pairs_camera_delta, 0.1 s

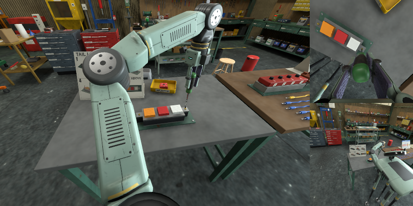R 162 -92 544, -2 77 64, 77 -39 50, 28. Base. Head -7 40. Camera 496, 0 -76 -64

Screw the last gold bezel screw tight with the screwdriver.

position x=-1 y=+1 z=-1 rotation rx=+0.0 ry=-22.8 rz=-19.2 grip=-6
